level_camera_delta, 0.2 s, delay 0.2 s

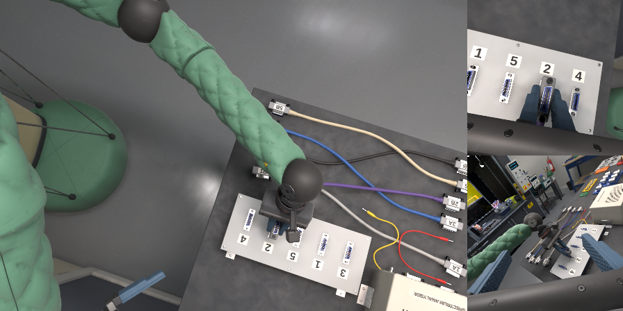R -94 637 -124, 83 25 51, 43 29 -85, 110. L 108 910 7, -15 89 -44, -95 0 31, 18. Camera 1818, 1 98 20, 100 -1 0

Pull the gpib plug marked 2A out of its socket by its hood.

R500500500500500500500 L510497549499508500482
